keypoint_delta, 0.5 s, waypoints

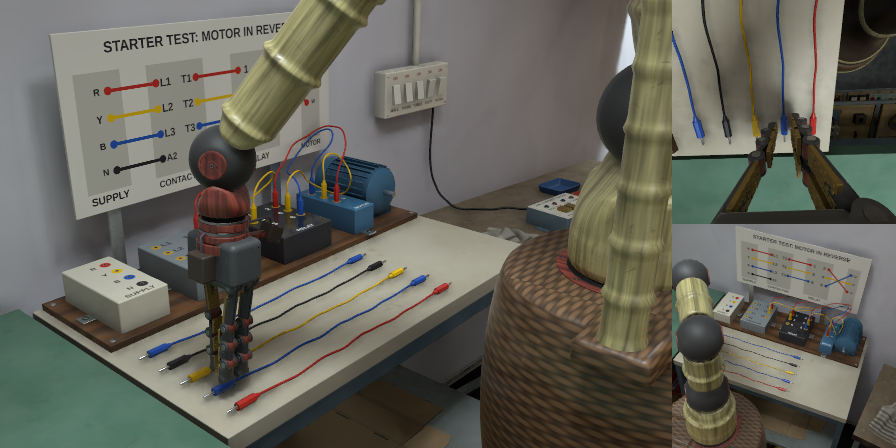R -152 516 846, -4 100 -5, 75 0 -66, 20. Base. Camera 561, 0 35 93, 100 1 0

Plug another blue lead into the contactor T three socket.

R502525502501501498500500498 B500500500
